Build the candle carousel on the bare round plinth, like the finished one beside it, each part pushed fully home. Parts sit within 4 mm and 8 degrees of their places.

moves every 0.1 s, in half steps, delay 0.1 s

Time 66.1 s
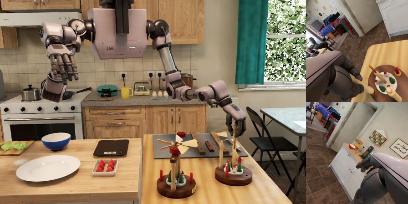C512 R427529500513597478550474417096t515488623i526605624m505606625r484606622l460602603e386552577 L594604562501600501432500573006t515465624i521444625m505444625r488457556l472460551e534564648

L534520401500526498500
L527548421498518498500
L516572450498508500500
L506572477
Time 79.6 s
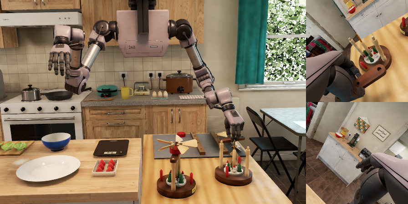C512 R412529543505597475519474405096t515488623i526605624m505606625r484606622l460602603e399552629 L596618591500600499471501596020t515471625i522436626m505436625r488457556l472460551e581560695

hold
hold
hold
hold
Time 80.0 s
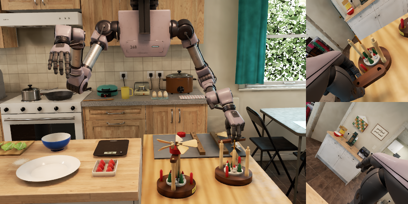C512 R412529544505597475519474405096t515488623i526605624m505606625r484606622l460602603e399552629 L595618591500600499472501596020t515471625i522436626m505436625r488457556l472460551e581560695

hold
L496488480500516500500
L493478460500530500500
L492468449498538500500
L490472453500538500500
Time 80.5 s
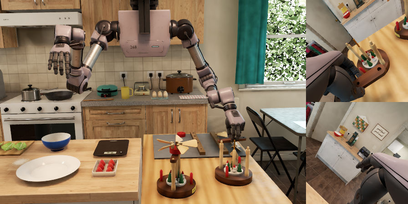C512 R412529544505597475518474405096t515488623i526605624m505606625r484606622l460602603e399552629 L594615585500600499485501599020t515471625i522436626m505436625r488457556l472460551e585559690

L492472453500538500500
L492472451500538502500
L492472453500536502500
L490472453500536500500
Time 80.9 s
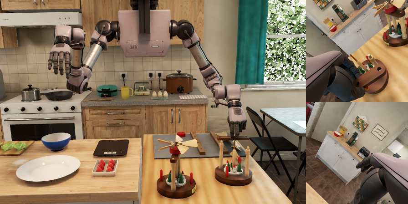C512 R412529544505597475518474405096t515488623i526605624m505606625r484606622l460602603e399552629 L592609576499600499512501599020t515471625i522436626m505436625r488457556l472460551e590558679

L490470451500538500500
L492472451500538500500
L492472453500538502500
L490472451500538502500
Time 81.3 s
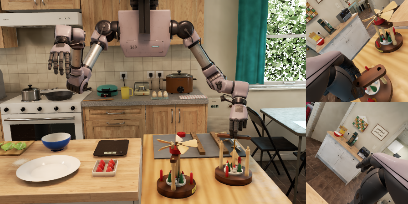C512 R412529544505597475518474405096t515488623i526605624m505606625r484606622l460602603e399552629 L590604566499600499538501592020t515471625i522436626m505436625r488457556l472460551e591557666

L490472453500538500500
L490476455500536500500
L493498468500524500500
L496516482500512500500
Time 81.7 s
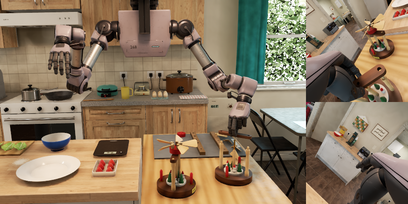C512 R412529544505597475518474405096t515488623i526605624m505606625r484606622l460602603e399552629 L588599556498600500561501579020t515471625i522436626m505436625r488457556l472460551e589555652

L498520496
hold
hold
hold
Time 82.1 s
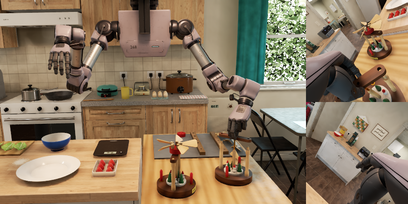C512 R412529544505597475519474405096t515488623i526605624m505606625r484606622l460602603e399552629 L588602555498600500563501577020t515471625i522436626m505436625r488457556l472460551e587556650

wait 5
L500502498
L498504498
L498506498
L500506500
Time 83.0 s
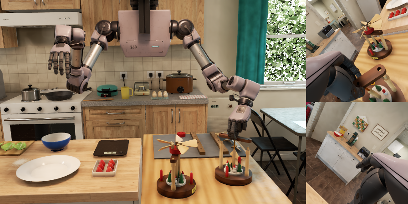C512 R412529544505597475518474405096t515488623i526605624m505606625r484606622l460602603e399552629 L588602555498600500563501578020t515471625i522436626m505436625r488457556l472460551e587556650

L500506500
L500506500
L500508500
L500508500
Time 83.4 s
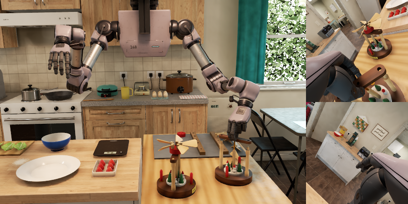C512 R412529544505597475518474405096t515488623i526605624m505606625r484606622l460602603e399552629 L588603555498600500563501578020t515471625i522436626m505436625r488457556l472460551e587556650

hold
hold
hold
L500510504t505470489i499517494m500513494
L500514504t505469488i499518494m500514494
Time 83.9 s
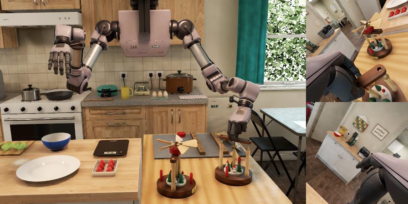C512 R412529544505597475518474405096t515488623i526605624m505606625r484606622l460602603e399552630 L588604554499600500563501577020t515471625i522436626m505436625r488457556l472460551e586556650

L499518506500500502500l500499500
L499520508i499518493
L501522510
L501522508502500502500
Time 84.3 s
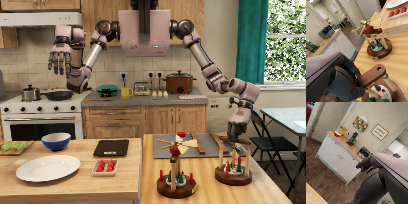C512 R412529544505597475518474405096t515488623i526605624m505606625r484606622l460602603e399552630 L588605555498600499563502577020t515471625i522436625m505436625r488457556l472459551e586556651

hold
L499514506
hold
hold
L498516504504502500500
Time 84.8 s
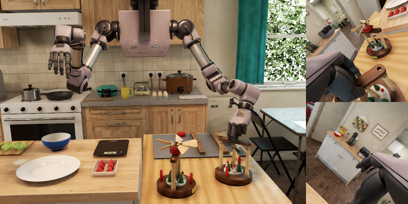C512 R412529544505597475518474405096t515488623i526605624m505606625r484606622l460602603e399552630 L588606555497600499563502577020t515471625i522436625m505436625r488457556l472459551e586556650

L498520504506504499500
L498520504
L501518506
L501518506
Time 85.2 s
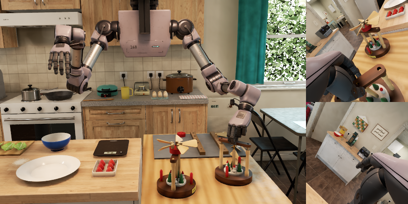C512 R412529544505597475518474405096t515488623i526605624m505606625r484606622l460602603e399552629 L588608555497600501565501576020t515471625i522436625m505436625r488457556l472459551e585556649

L499518506
L499516506
hold
L501512506502500500500
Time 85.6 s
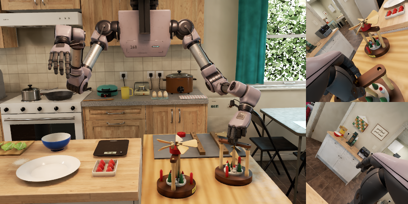C512 R412529544505597475518474405096t515488623i526605624m505606625r484606622l460602603e399552629 L588609555497600501565501576020t515471625i522436625m505436625r488457556l472459551e585557649

hold
L498512504t504467486
L498516504t504466486i499519493m500514494
L499518506
L499522506
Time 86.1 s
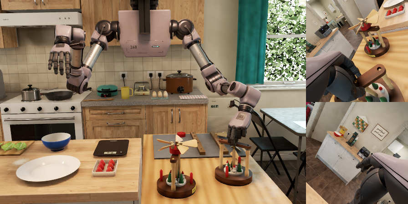C512 R412529544505597475518474405096t515488623i526605624m505606625r484606622l460602603e399552629 L588610555498600502565500576020t515471625i522436625m505436625r488457556l472459551e585557648

L499522506
L501522506
L501520506502500502500
L501518506
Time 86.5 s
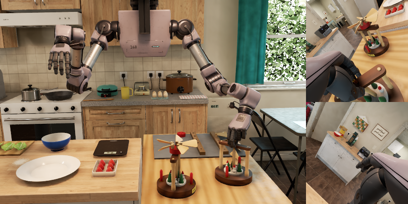C512 R412529544505597475518474405096t515488623i526605624m505606625r484606622l460602603e399552629 L588611555497600502565501576020t515471625i522436625m505436624r488457556l472459551e584557648

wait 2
L500512504
L500508502
L498504502
L498502500t504474490i499514495m500511496
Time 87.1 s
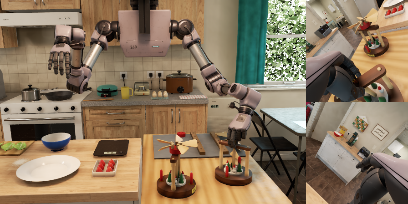C512 R412529544505597475518474405096t515488623i526605624m505606625r484606622l460602603e399552629 L588611555497600502565501576020t515471625i522437625m505436624r488457556l472459551e584557648

Lt501491498i500505499m500504499
Lt500501500i500499500m500500499
Lm500499500
Li500499500m500499500
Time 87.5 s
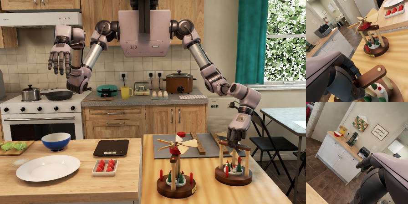C512 R412529544505597475519474405096t515488623i526605624m505606625r484606622l460602603e399552629 L588611555497600502565500576024t514474625i522435626m505435624r488457556l472459551e584557647

Lt500500499i500499500m500499500
Lt500502500i500497500m500497500
Lt501506500i501493500m500493500r500501503l500501502
Lr500502506l501502505
Lt500503500i500497500r500502508l501502506
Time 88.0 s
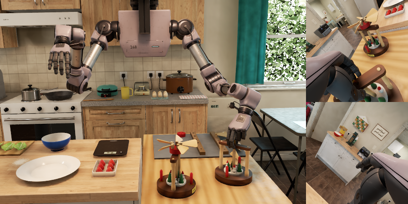C512 R412529544505597475518474405096t515488623i526605624m505606625r484606622l460602603e399552629 L588612555497600502565500576035t515479625i523429626m505429625r488459559l472461553e584557647

Lm500500501l500502505
Lt500499500r500500504l500501503
Ll500500502
L502494500
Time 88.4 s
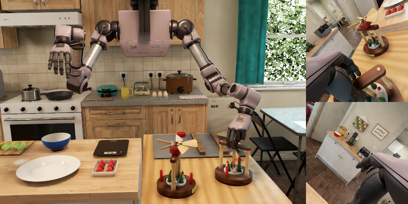C512 R412529544505597475518474405096t515488623i526605624m505606625r484606622l460602603e399552629 L588612555497600502565500576035t515479625i523428626m505428626r489460565l473462559e584557647

L502484498r500500501l500500501
L500472498
L500462500
L500456502
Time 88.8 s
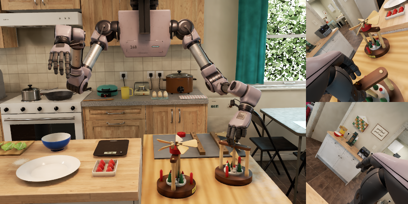C512 R412529544505597475519474405096t515488623i526605624m505606625r484606622l460602603e399552629 L588606555497600502565500576035t515478625i523428626m505428626r489460566l473462559e586556648

L501456506500502500500
L487484541500512500500
L475514580500522500500t500501500i500499500m500499500
L467530605500530500500t500504500i500496500m500495500
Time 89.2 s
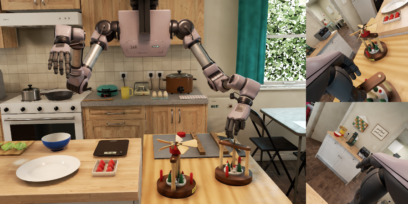C512 R412529544505597475519474405096t515488623i526605624m505606625r484606622l460602603e399552629 L585602563498600502570500571035t515478625i523428626m505428626r489460566l473462559e590556656

L467530605500530500500t500508500i501492500m500492500
L467530603500530500500t500510500i501490500m500490500
L467532605500530500500t500511500i501489500m500490500
L465530603500530502500t500509500i501492500m500492500
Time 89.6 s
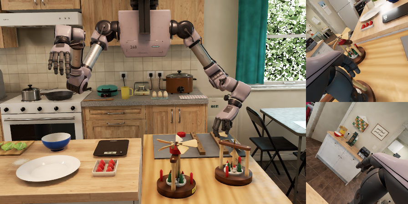C512 R412529544505597475519474405096t515488623i526605624m505606625r484606622l460602603e399552629 L578609584499600502584500554057t515489625i524417626m505417626r489460566l473462559e595555674

L467530605500530502500
L467530605500530500500
L467530605500530500500
L465530605500530500500
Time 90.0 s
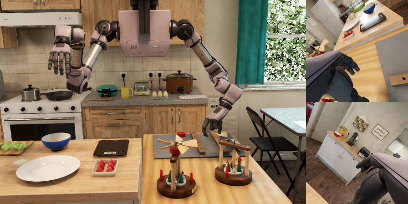C512 R412529544505597475519474405096t515488623i526605624m505606625r484606622l460602603e399552629 L571615606499600502594500535067t515494625i524413626m505413626r489460566l473462559e597551690

L467530605500530502500
L467530605500530502500
L467528603500530500500
L465530605500530500500
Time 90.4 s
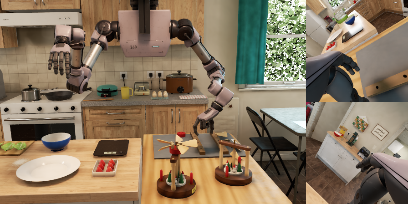C512 R412529544505597475519474405096t515488623i526605624m505606625r484606622l460602603e399552629 L564621628500600501599500514067t515494625i524413626m505413626r489460566l473462559e595548704

L465530605500530500500
L467530603500530500500
L467528603500530500500
L467528603500530500500
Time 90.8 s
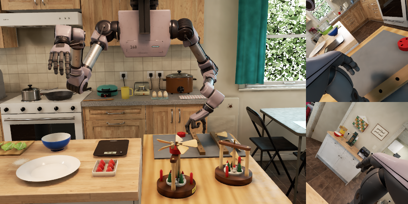C512 R412529544505597475519474405096t515488623i526605624m505606625r484606622l460602603e399552629 L557627649500600500600500493067t515494625i524413626m505413626r489460566l473462559e586547718

L467530603500530500500
L469530603500530500500
L467530605502530500500
L467528603502528500500
